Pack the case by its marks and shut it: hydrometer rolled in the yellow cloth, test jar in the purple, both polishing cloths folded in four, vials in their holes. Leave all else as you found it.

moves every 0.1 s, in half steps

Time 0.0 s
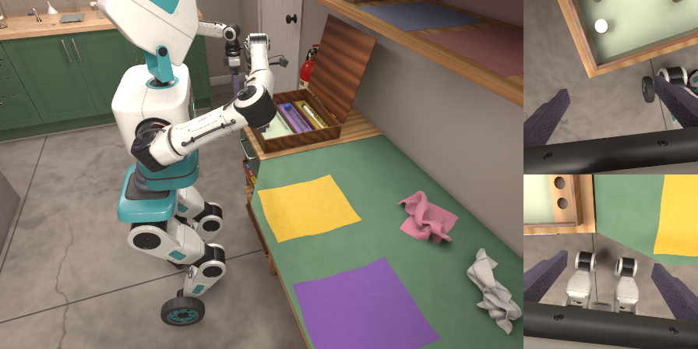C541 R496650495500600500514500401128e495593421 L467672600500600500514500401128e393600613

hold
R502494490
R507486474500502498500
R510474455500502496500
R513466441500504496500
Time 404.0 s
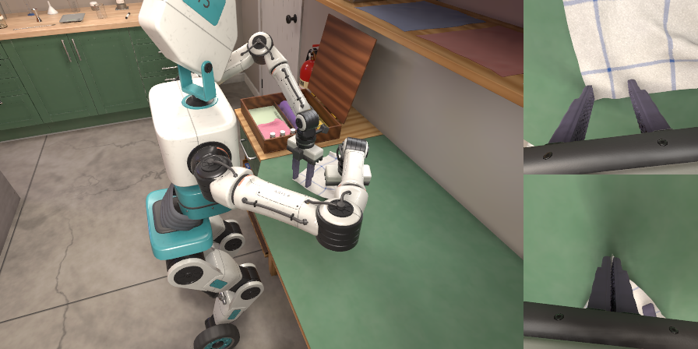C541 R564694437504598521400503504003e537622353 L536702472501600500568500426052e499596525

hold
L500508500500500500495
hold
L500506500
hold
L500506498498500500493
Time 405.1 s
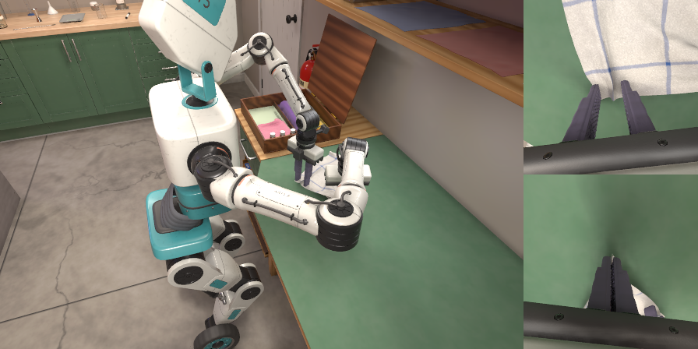C541 R564694437504598521400503504003e537622353 L536702472500600500568500427032e499596524

L504506496500500500494
L504506494
L504508496498500500494
L504508496498500500500
L504508496500500500494
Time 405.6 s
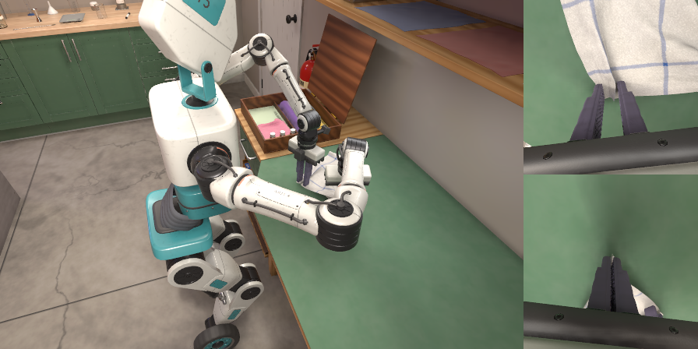C541 R564694437504598521400503504003e537622353 L537702471500600500568500427021e499596524

hold
L504508496500500500494
L504508494
L504508496498500500497
L504508494
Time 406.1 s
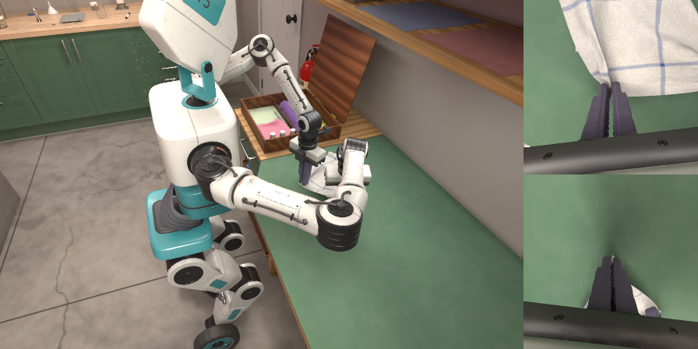C541 R564694437504598521400503504003e537622353 L537702470500600500568500427006e500597523

L504508496
L506508494
L506508494500500498495
L506508494
L506508494
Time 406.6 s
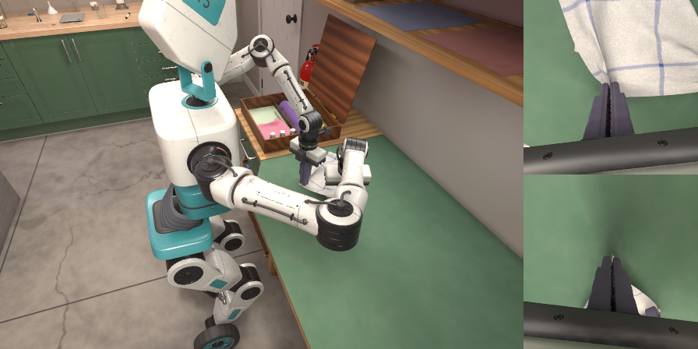C541 R564694437504598521400503504003e537622353 L538702470500600501568500427003e500597522

hold
hold
L504506494
hold
L504506496
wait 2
L502498498
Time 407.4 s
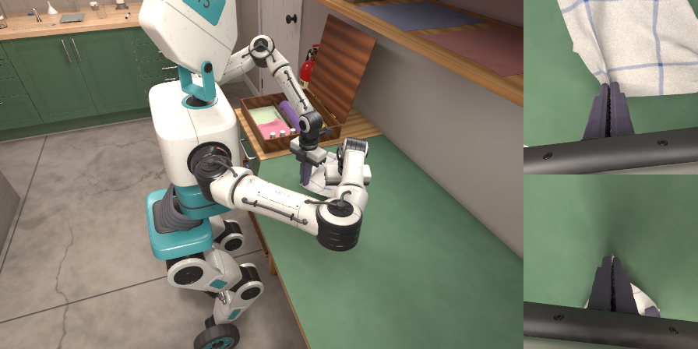C541 R564694437504598521400503504003e537622353 L538702470500600500568500427003e500597522

L504492496496502498500
L502484498494502498500
L500478500
L500480500496500500500
L500488500
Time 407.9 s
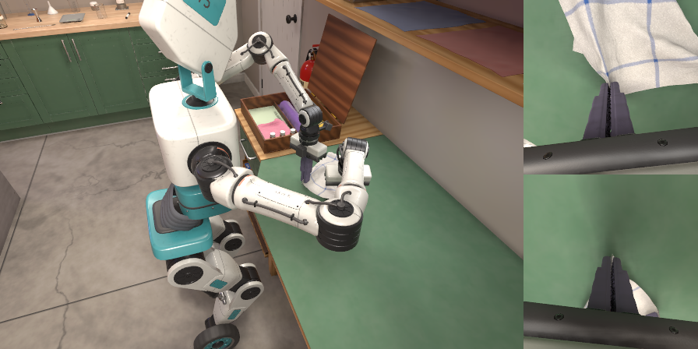C541 R564694437503598521400503504003e537622353 L538698469501600496568496426003e499596525

hold
hold
hold
R496488502498502504500 L498484504496504496500
R490474504496504508500 L494466508494508494500
R488466505496506510500 L492458510494510494500
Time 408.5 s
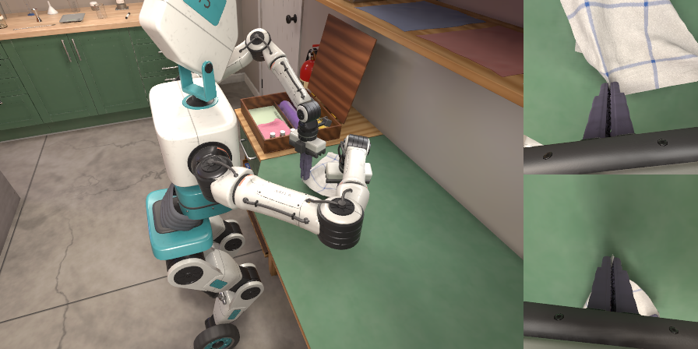C541 R564692437502598520400501504003e537620354 L538695470503600494566494425003e496593529

R488468503494506510500 L492462510494510494500
R490470502494506510500 L494462510494508494500e475476529
R488470505496506510500 L494462510494508494500
R486468505496506510500 L492460510494510494500
R486466505494506510500 L492460510494510494500
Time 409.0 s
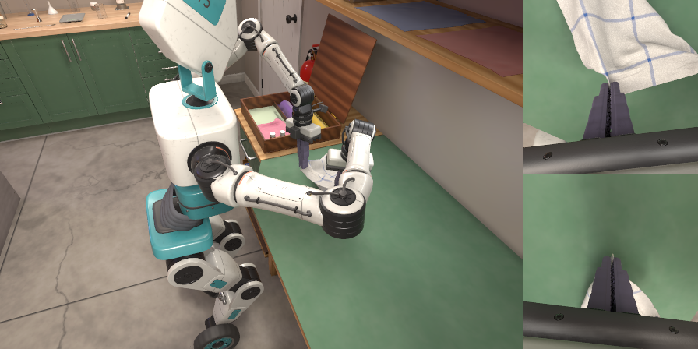C541 R560683439492598516401491511003e539617357 L536683473509599487558484420003e489588538

R484462507496506506500 L493458512496510496500
R482460507500508502500 L491458514498510500500
R480458507502510500500 L491456512500508500500
R478456507500510502500 L491456514500508500500
R478454509500508502500 L489456515500510500500e477484515
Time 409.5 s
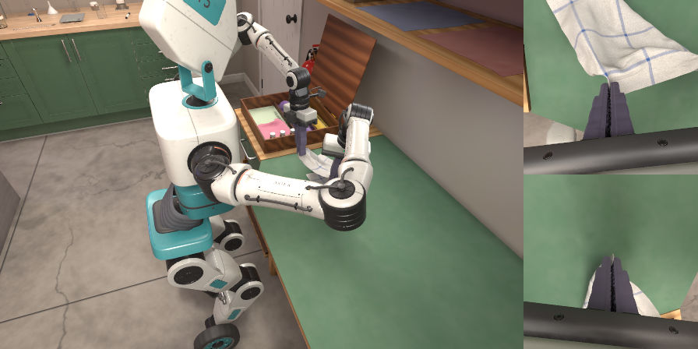C541 R555671440491598516403488519003e539612358 L533671477509598484550482415003e483585545

R478456509500508502500 L491456516500510500500
R478456507500510500500 L491454514500508500500
R478456509502510500500 L491456514500508500500
R480456509502508500500e492472502 L491456514498510500500
R478456507500508502500e494474506 L489456513498510500500
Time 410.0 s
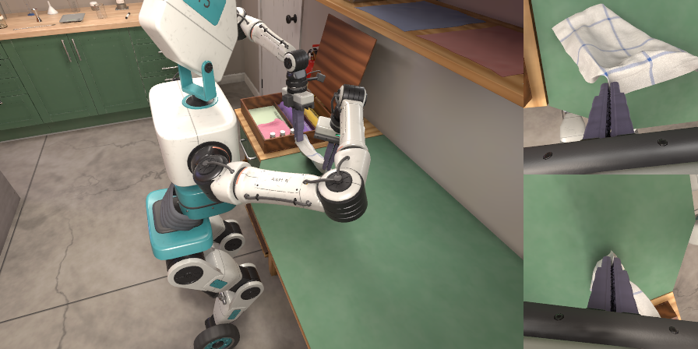C541 R549659443492598517404488526003e538606359 L531659481508598483542481412003e477582549

R478456507500508502500e494478504 L489456513500508500500
R480458505500506500500 L488458509502506500500
R480460503500506500500 L488460507500506500500
R480460505500506502500 L488460509500506500500e482486505
R480460505500506502500 L488460509500506500500
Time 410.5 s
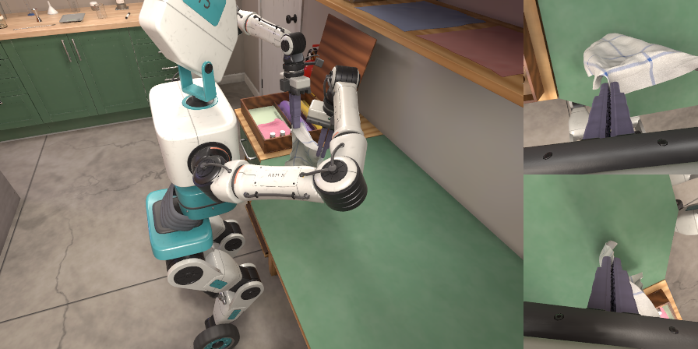C541 R543647444493598518406487533003e536601361 L527647483507598482537481409003e472580551

R480460505500506500500 L488460507
R480460505500506500500 L486460507500504500500
R480458503500504500500 L486460509500506502500
R482460503500504500500 L488460507500506502500
R482462505500506500500 L490464506500506500500
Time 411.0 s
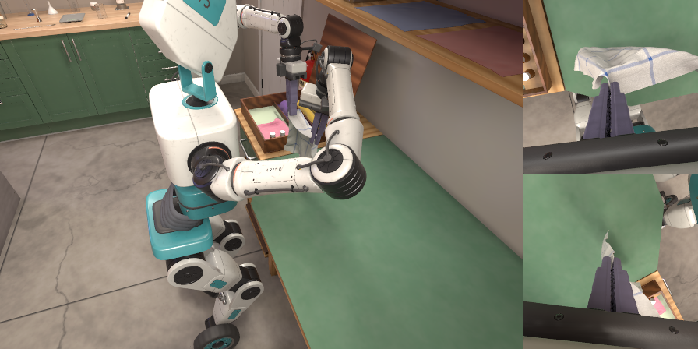C541 R538637445493598518408487537002e535595362 L524637485506598482533481408003e469577552

R488478503 L492478504
L496492502
hold
R502500500
hold
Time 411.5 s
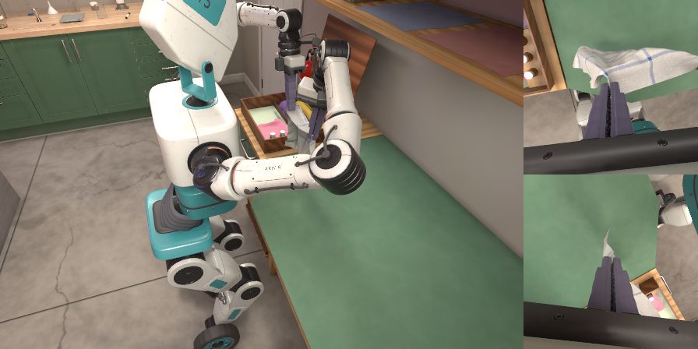C541 R536633445494598518409487539002e534594363 L523633486506598481531481407003e468577553

hold
hold
hold
hold
hold
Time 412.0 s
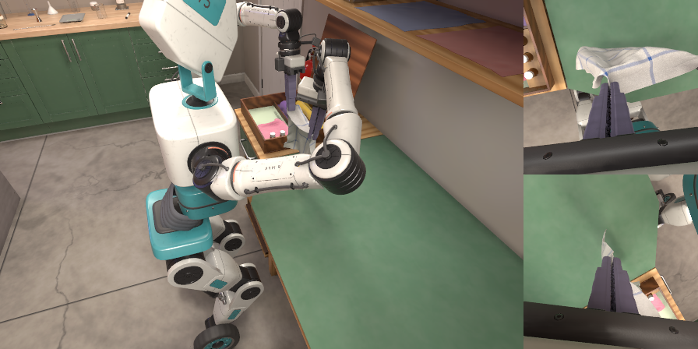C541 R536633446494598518409487539002e534593363 L523633486506598482531481407003e468577553

hold
hold
hold
hold
hold
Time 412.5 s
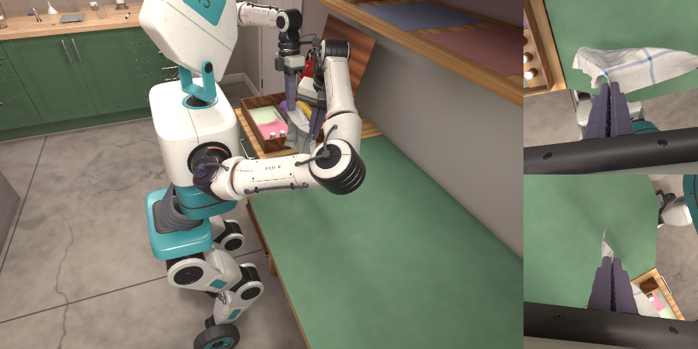C541 R536633446494598518409487539002e534593363 L523633486506598481531481407003e468577553

hold
hold
hold
hold
hold
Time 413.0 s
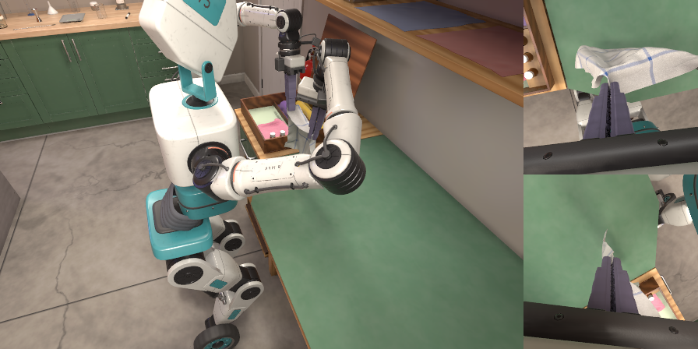C541 R536633446494598518409487539002e534593363 L523633486506598481531481407003e468577553

hold
hold
hold
hold
hold
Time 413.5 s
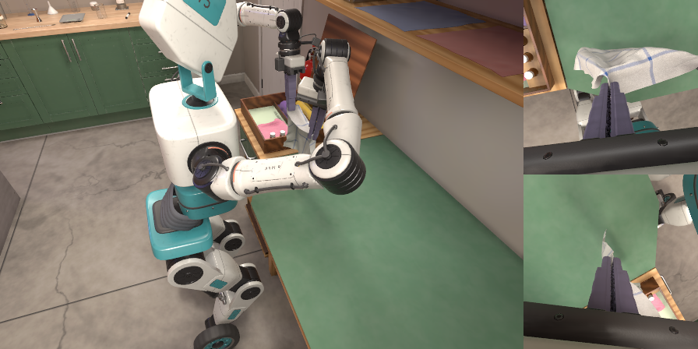C541 R536633446494598518409487539002e534593363 L523633486506598481531481407003e468577553

R492508498 L494516496e496496500
R486514497 L488530493
R484516497 L484534493
R484516497 L484534495
R484518497 L484534495
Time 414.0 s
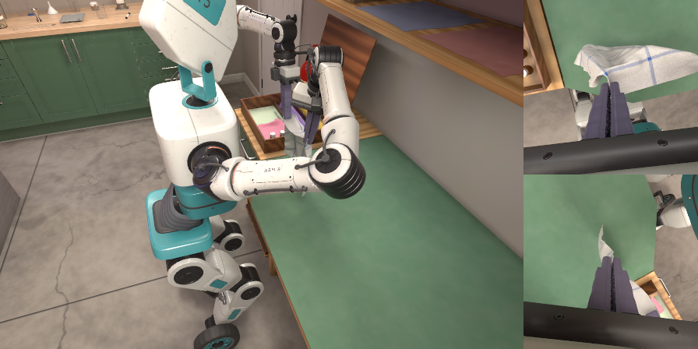C541 R533637445494598518409487539002e534595361 L519641484506598482531481407003e467578554

R484518497 L486534493
R488518497 L490534494
R494520498 L494534496
R504526502 L504534500
R512530503 L512534503e510506498
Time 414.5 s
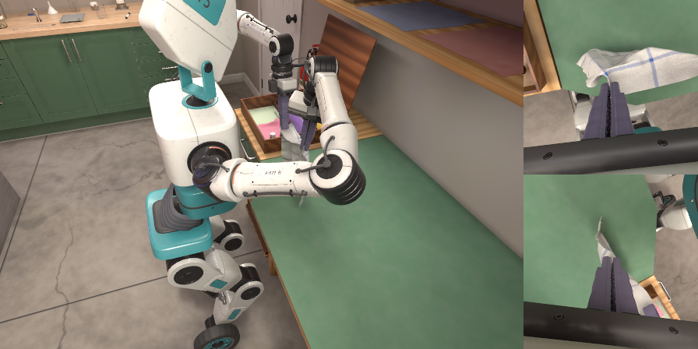C541 R531643445494598518409487539002e534597360 L518650483506598481531481407003e468580556

R518534505 L518534507502500500500
R522534507 L524534509
R528534509 L526532509
R531532511e506508508 L531530511
R535532512 L535528510
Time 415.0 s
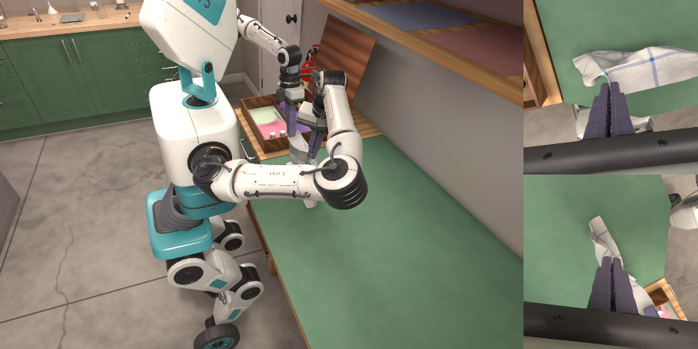C541 R538652447493598518409487539002e536601361 L525659486506598482531481407003e473584555

R539528512500502498500 L537526512
R541528512 L541524514
R543528514 L543524514
R543528514 L543524514
R543526514 L543522514e520514491
